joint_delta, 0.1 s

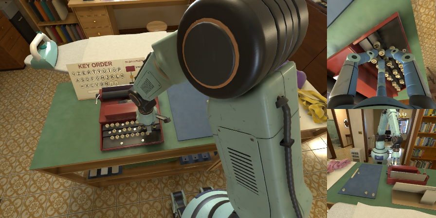R joints -31 25 116 -12 29 -79, 377 223 895, 7 0 -100, -50 86 -4, 20, tips 0 -18 147, 15 9 147, -16 9 147. Torso joints 277. Base. Head -8 56. Camera 43 200 1515, 55 -8 -83, -14 -99 0

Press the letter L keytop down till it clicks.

R498497511479479522488t500506500i495497500m505497500 B500500500 E500499
